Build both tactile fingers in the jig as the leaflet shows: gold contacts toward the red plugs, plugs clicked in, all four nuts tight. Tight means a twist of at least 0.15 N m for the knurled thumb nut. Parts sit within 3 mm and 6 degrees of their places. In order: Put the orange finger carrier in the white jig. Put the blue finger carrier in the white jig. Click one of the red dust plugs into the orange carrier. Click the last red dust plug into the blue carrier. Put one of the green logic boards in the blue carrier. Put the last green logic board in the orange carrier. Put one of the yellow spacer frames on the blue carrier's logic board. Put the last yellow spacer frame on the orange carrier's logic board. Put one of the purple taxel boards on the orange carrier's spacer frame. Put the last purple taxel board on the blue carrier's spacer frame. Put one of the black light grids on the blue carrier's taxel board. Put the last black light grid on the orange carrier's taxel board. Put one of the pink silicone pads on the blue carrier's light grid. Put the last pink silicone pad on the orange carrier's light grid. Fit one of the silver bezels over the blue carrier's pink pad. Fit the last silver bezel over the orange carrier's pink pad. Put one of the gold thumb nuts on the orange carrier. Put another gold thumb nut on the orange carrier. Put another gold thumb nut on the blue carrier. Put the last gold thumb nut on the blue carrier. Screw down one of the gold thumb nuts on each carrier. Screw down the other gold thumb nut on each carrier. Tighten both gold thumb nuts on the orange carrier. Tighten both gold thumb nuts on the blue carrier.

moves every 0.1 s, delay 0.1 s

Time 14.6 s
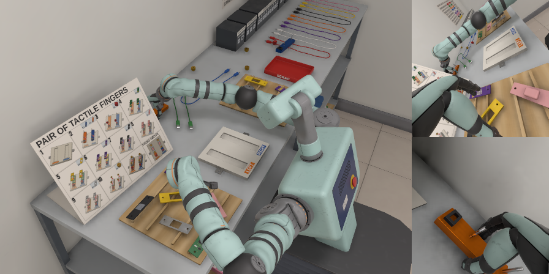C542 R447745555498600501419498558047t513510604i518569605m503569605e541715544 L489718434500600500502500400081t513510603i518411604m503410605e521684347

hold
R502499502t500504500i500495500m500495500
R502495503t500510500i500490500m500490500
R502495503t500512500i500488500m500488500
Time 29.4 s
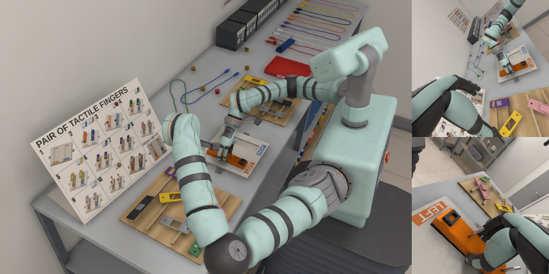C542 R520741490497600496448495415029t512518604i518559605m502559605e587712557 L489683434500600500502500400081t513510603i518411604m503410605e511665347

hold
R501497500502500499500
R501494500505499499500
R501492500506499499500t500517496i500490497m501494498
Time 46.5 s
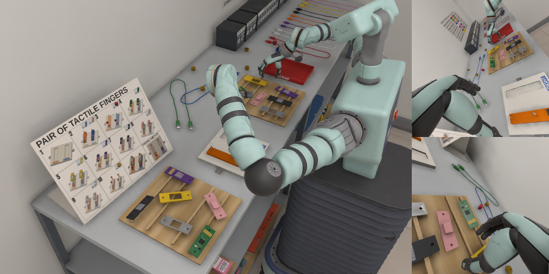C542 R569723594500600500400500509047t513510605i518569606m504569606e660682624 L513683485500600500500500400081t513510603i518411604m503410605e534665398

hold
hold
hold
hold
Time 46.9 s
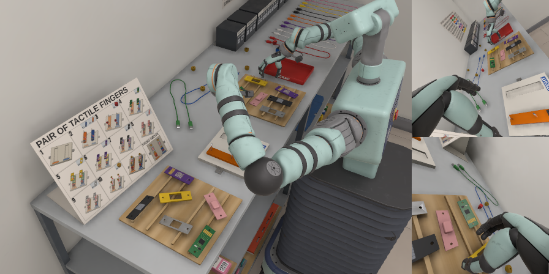C542 R570723595500600500400500509047t513510605i518569606m504569606e661681624 L514683486500600500500500400081t513510603i518411604m503410605e534665398

R503499508501501500500t500499500
R508500519501503500500
R512501531502505500500
R515501540502506500500
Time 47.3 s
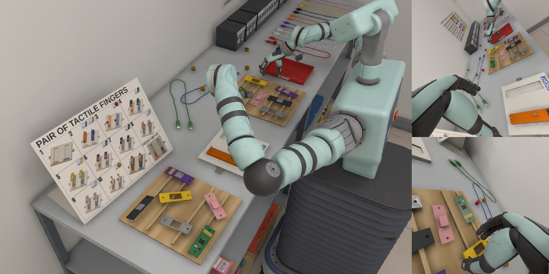C542 R572724603500600502401500513047t513509605i518569606m504569606e666678623 L514683485500600500500500400081t513510603i518411604m503410605e534665398

R516501545503507500500
R516501546503507500500
R517501546503507500500
R517501546503507500500
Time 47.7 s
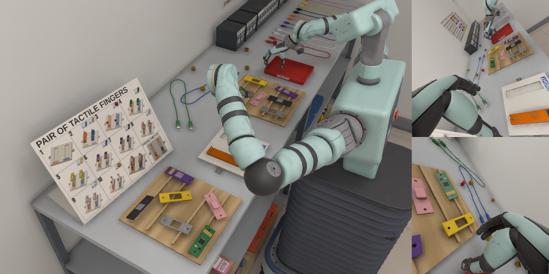C542 R580725623500600505403499523047t513509605i518569606m504569606e675668620 L514683485500600500500500400081t513510603i518411604m503410605e534665398

R517502546503507500500
R517502547504508499500
R516501547504508499500
R516501546503507500500
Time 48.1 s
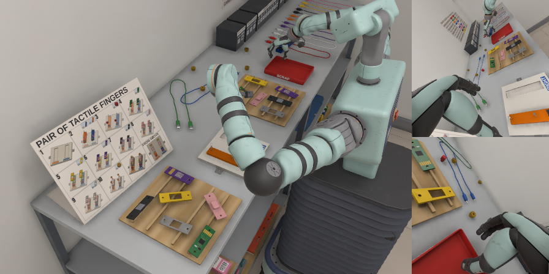C542 R587726644502600509406499534047t513509605i518569606m504569606e678664618 L514683485500600500500500400081t513510603i518411604m503410605e534665398

R517501546503507499500
R517501546504508499500
R516502546504508499500
R516502546503507499500
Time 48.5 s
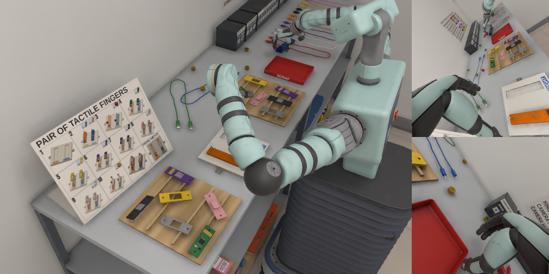C542 R594727665504599513410498544047t513509605i518569606m504569606e678666619 L514683485500600500500500400081t513510603i518411604m503410605e534665398

R516502546503507499500
R516502545503507499500
R516502545503507499500
R515502545504508499500
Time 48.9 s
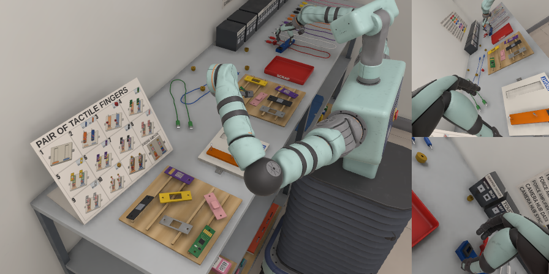C542 R601729686507599515415498553047t513509605i518569606m504569606e674675621 L514683485500600500500500400081t513510603i518411604m503410605e534665398

R514504543504507498500
R513507538503506498500
R507514521
R502517505
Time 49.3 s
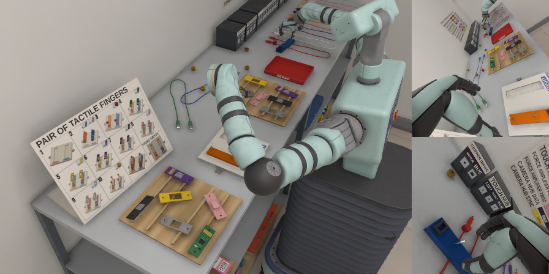C542 R607733702510598518420497560047t513509605i518569606m504569606e666684623 L514683486500600500500500400081t513510603i518411604m503410605e534665398

R500511499
hold
hold
hold
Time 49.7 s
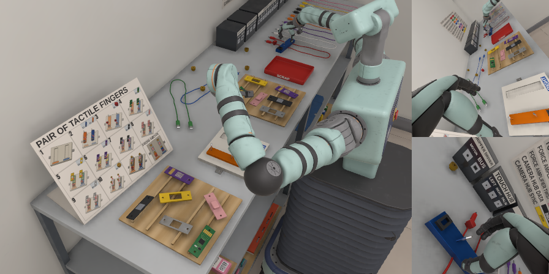C542 R607736702510598518420497560047t513509605i518569606m504569606e666685623 L514683485500600500500500400081t513510603i518411604m503410605e534665398

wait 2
R500498498
hold
R500498498
hold
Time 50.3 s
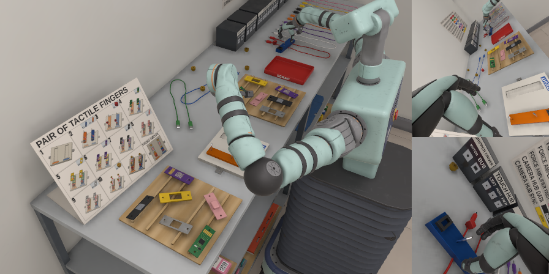C542 R606736702510598518420497560047t513509605i518569606m504569606e666685623 L514683485500600500500500400081t513510603i518411604m503410605e534665398

hold
R501504498
R501510498
R501512498
R501512497
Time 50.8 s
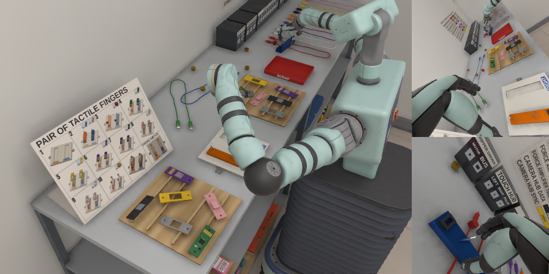C542 R607740701510598518420497560047t513509605i518569606m504569606e665687623 L514683485500600500500500400081t513510603i518411604m503410605e534665398

R501509498
R501505499
hold
hold
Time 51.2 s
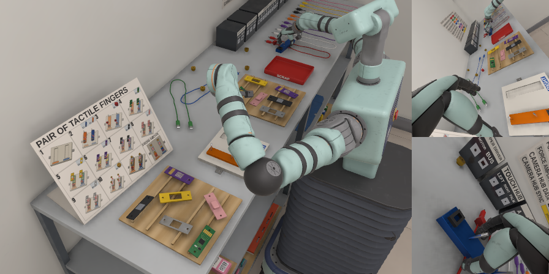C542 R607744701510598518420497560047t513509605i518569606m504569606e665689623 L514683485500600500500500400081t513510603i518411604m503410605e534665398

hold
R501499499t500505500i500495500m500494500
R502499499t500511500i500490500m500488500
R502499499500501500500t500512500i500488500m500487500
Rt500511499i500494499m500494499
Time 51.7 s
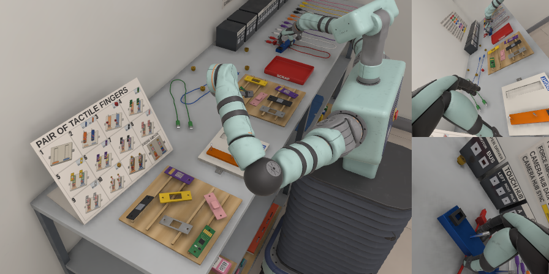C542 R607744701511598518420497560031t513517605i518561606m504560606e665689623 L514683485500600500500500400081t513510603i518411604m503410605e534665398

Rt500500499
Rt500506498i500495498m500496498
Rt501512497i500490498m500494498
Rt501518496i499488498m500493498
Ri499489498
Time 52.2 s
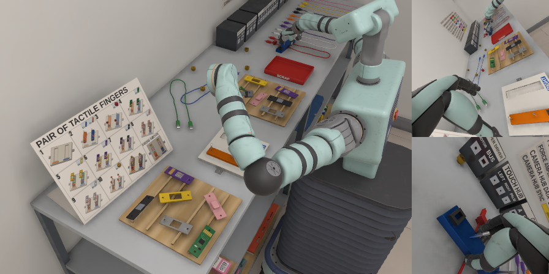C542 R607744701511598518421497561029t513517604i517559605m504559605e665689623 L514683485500600500500500400081t513510603i518411604m503410605e534665398

hold
R501496499
R501494499
R500490499
R500485498
R501480498
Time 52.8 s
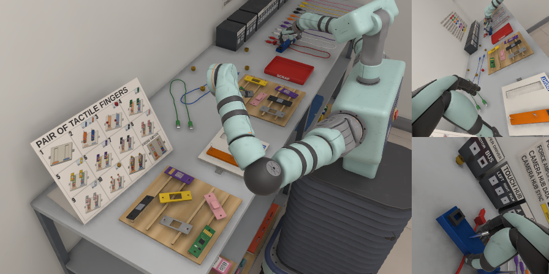C542 R607742702511598518421497561029t513517604i517559605m504559605e666687623 L514683486500600500500500400081t513510603i518411604m503410605e534665398

R501477498
R500484498
R500493498
hold
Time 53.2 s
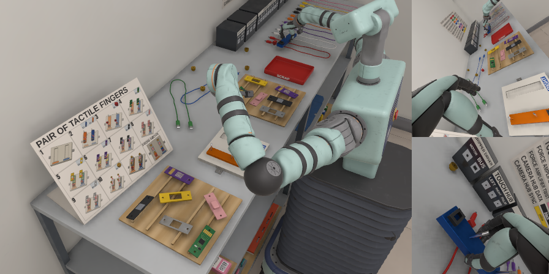C542 R607736701511598518421497561029t513517604i517559605m504559605e667685623 L514683485500600500500500400081t513510603i518411604m503410605e534665398

hold
R498493491500497500500
R494489481500495500500
R490490468500492500500
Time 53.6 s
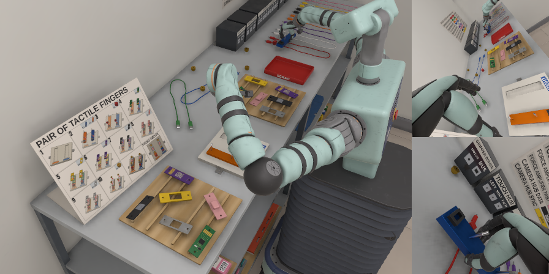C542 R606734698510598519418497558029t513517604i517559605m504559605e669682623 L514683486500600500500500400081t513510603i518411604m503410605e534665398

R485495457500489500500
R483497451499488499500
R482498450499487499500e509483497
R482498449499487499500
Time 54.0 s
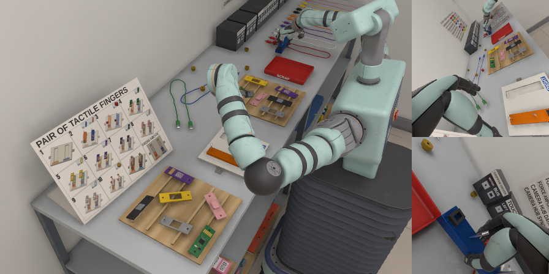C542 R598734678508598521409498542029t513517604i517559605m503559605e675675621 L514683485500600500500500400081t513510603i518411604m503410605e534665398

R482497449499487499500
R482498449499487499500
R482498449498487500500
R482498449498487500500
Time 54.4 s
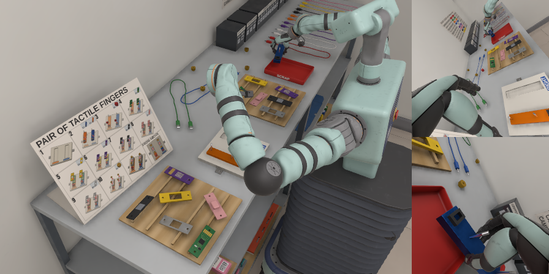C542 R589733657505598521403500524029t513517604i517559605m503559605e677671620 L514683485500600500500500400081t513510603i518411604m503410605e534665398

R482498449499487499500
R482498449500487499500
R482497449499487499500
R482497450499487499500
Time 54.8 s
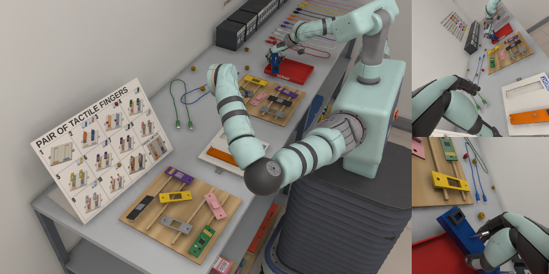C542 R581733635503598521400502505029t513517604i517559605m503559605e675674621 L514683485500600500500500400081t513510603i518411604m503410605e534665398

R482498450500486500500
R482498450499487500500
R482498450499487499500
R482498450500487499500
